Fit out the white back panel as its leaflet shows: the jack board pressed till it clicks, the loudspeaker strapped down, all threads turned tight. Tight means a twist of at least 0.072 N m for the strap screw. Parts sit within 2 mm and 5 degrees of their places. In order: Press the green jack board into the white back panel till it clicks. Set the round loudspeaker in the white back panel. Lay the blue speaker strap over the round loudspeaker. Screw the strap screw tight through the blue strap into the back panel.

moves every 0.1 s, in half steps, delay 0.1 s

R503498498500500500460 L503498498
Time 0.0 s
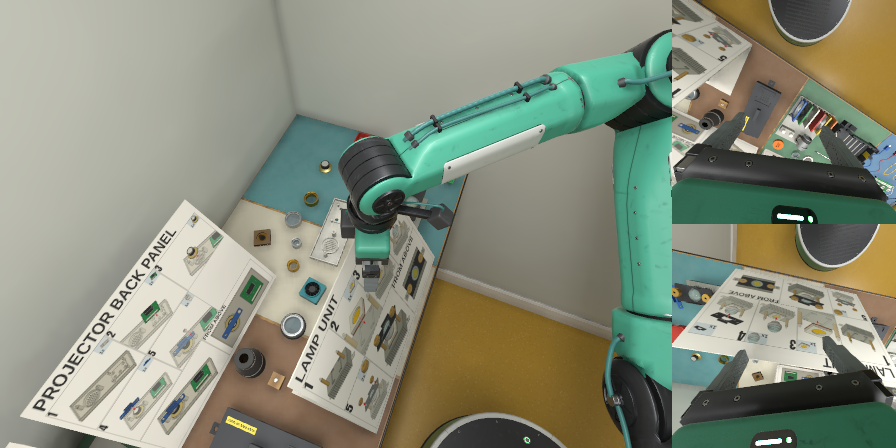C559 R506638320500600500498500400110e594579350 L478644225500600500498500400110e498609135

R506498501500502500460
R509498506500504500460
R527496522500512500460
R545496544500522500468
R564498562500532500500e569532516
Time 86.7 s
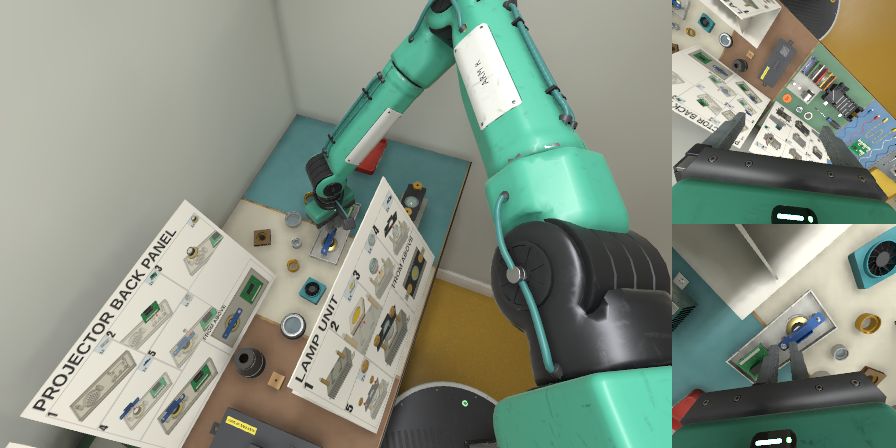C559 R484699369500600500430500429016e543574385 L437595232500600500510500401110e468559145

R503498498500384500500
R503498498500384500500
R502498499500386500500
R502498499498386501500
R502498499500384500500
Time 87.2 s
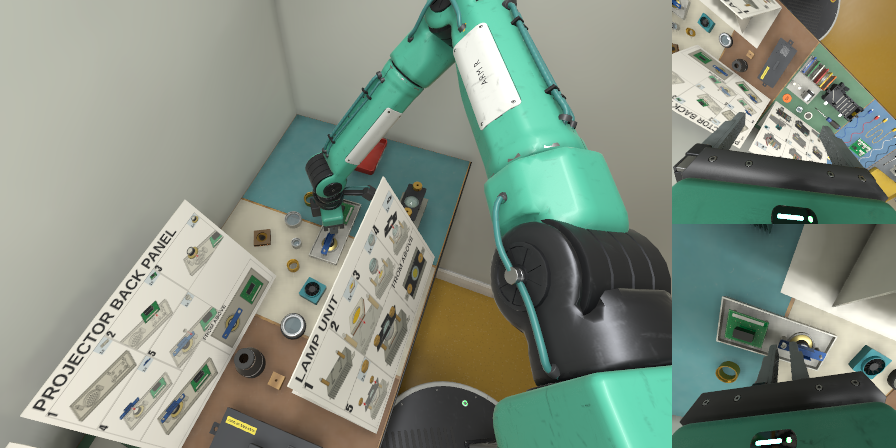C559 R484699369500600500526500403016e542573385 L437595232500600500510500401110e468559145

R503498500500384500500
R503498498500386500500
R502496499500388500500
R502500499500404500500
R503504498500426500500
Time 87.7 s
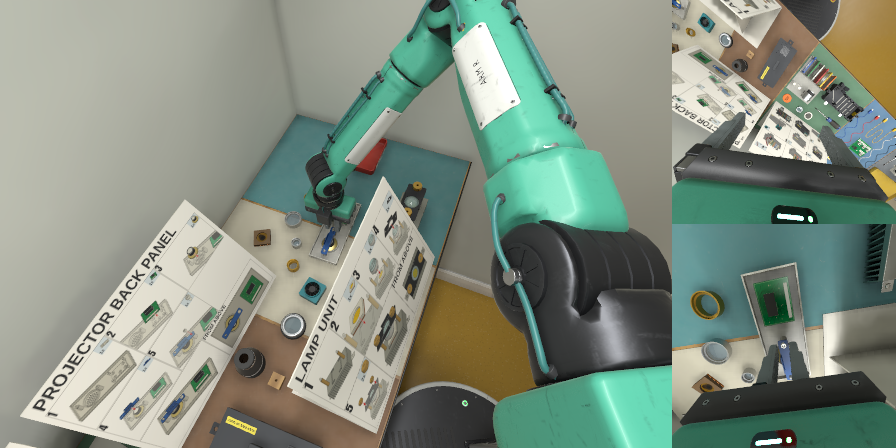C559 R484699369500600500596500473016e542573385 L437595232500600500510500401110e468559145

R503508498498458501500
R502512499498484501500
R502510499
R502506496501500502483
hold
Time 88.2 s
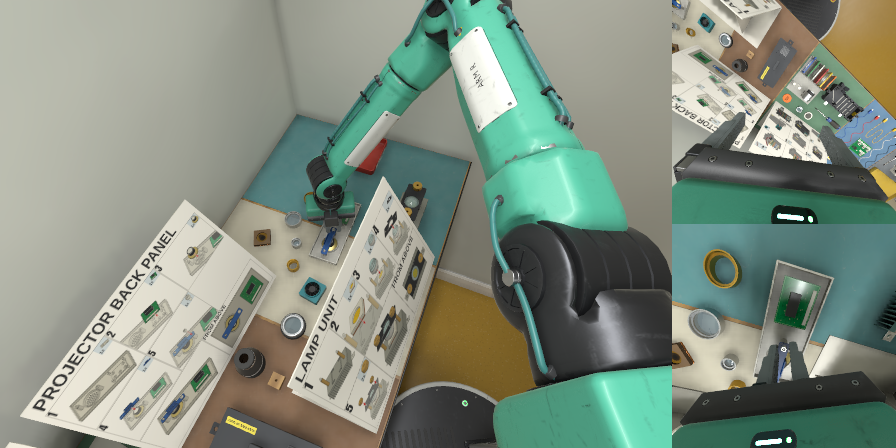C559 R484702369500600499600500509016e541575385 L437595232500600500510500401110e468559145

R503498498
hold
R503498498500502500500
R502500499500524500500
R502502499500554500500
R502504499502586499500
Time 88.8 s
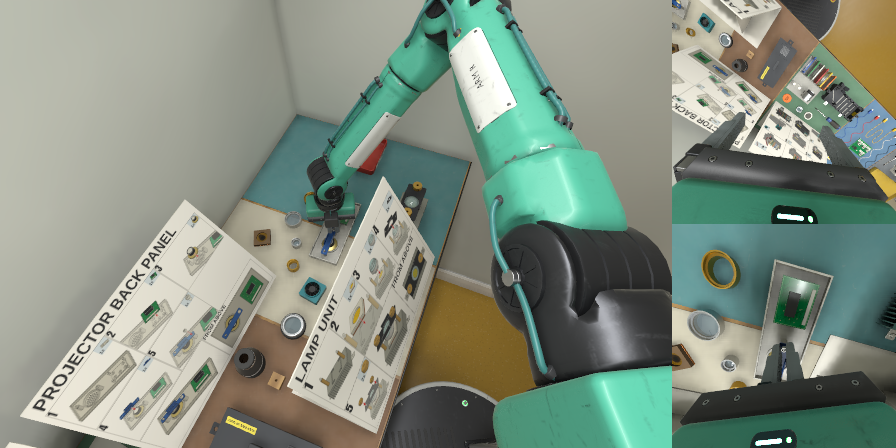C559 R484702369500600500600500502008e541575385 L437595232500600500510500401110e468559145

R502504499502608499500
R502504499500620500500
R502504499500622500500
R502504499500624500500
R502504499500624500500
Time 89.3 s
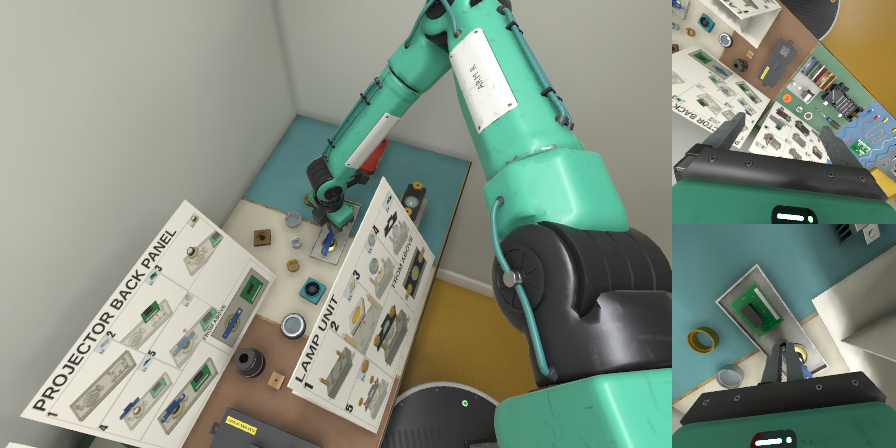C559 R484702369500600500561500421008e541576385 L437595232500600500510500401110e468559145

R502504499500624500500
R502504499500624500500
R502504499500624500500
R502504499501624502500
R502504499501624502500
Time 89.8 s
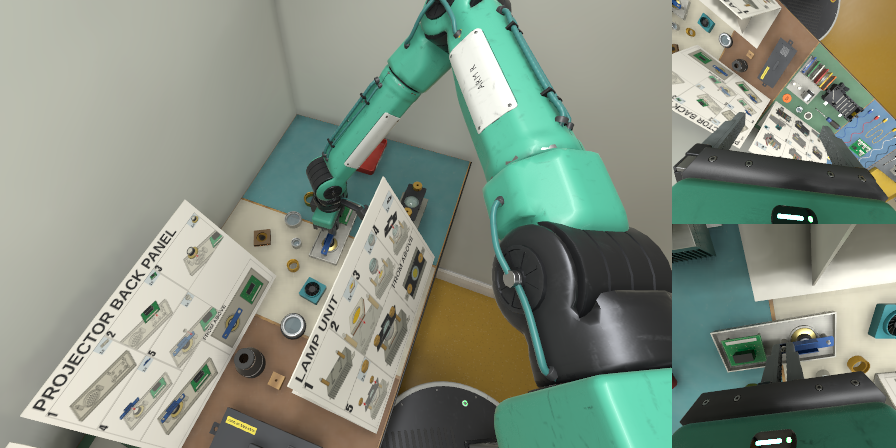C559 R484703369500600500456500410008e541576385 L437595232500600500510500401110e468559145

R502504499500622500500
R502504499500624500500e504512502
R502504499500624500500
R502504499500624500500
R502504499500622500500
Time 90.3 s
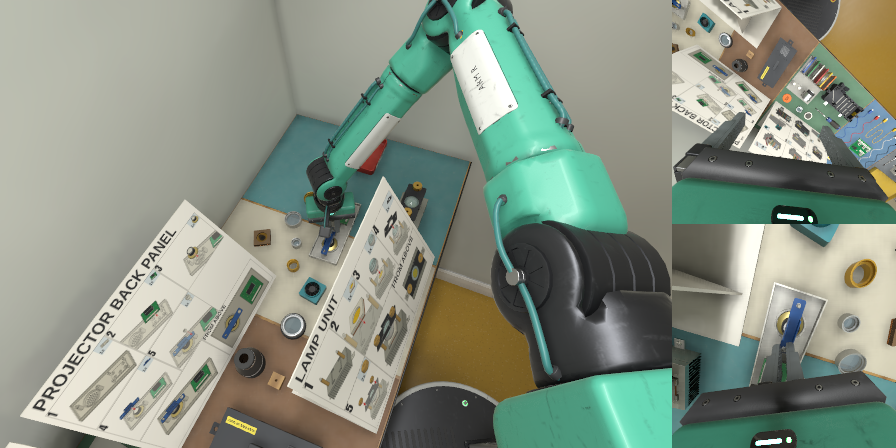C559 R484703369500600500400500499008e542576385 L437595232500600500510500401110e468559146

R502504499502608499500
R502504499502586499500
R502504499501554502500
hold
hold
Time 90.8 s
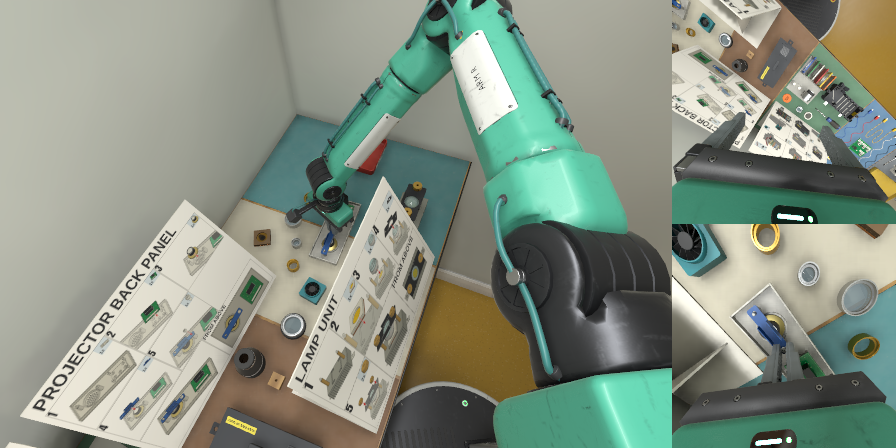C559 R484703369500600500433500574007e542576385 L437595232500600500510500401110e468559146

hold
R502498499
hold
hold
hold
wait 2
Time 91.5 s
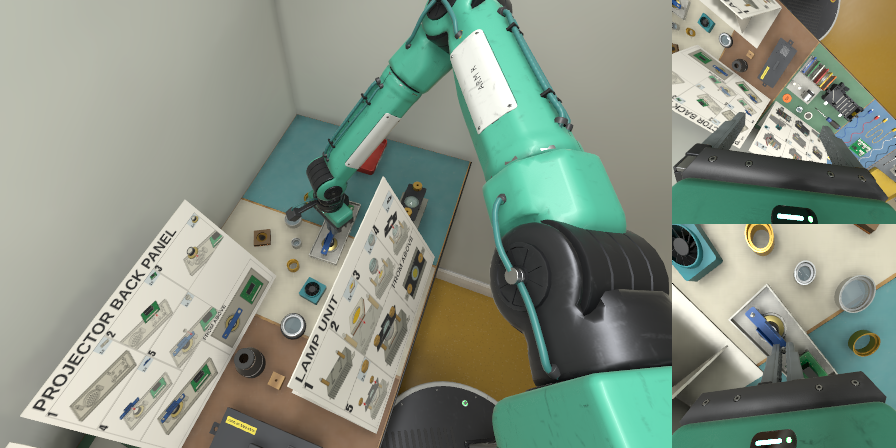C559 R484703369500600500434500575007e542576385 L437595232500600500510500401110e468559145

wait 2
R503496498500500500510
R503496498500500500505
hold
R502498499
hold
R502488499500488500500
